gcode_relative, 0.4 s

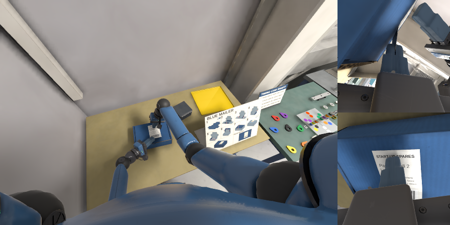R 535 50 966, -5 33 -94, 12 -93 -34, 0. L 438 66 962, 66 -70 -26, 41 6 91, 0. Base. Head -6 56. Camera 101 -7 1759, 56 -6 -83, -10 -99 0

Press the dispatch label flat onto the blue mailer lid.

T1 G91 G1 X0.0 Y0.0 Z-13.2
T2 G91 G1 X0.6 Y-0.3 Z3.7 A0.0 B0.0 C-0.2 S0.0
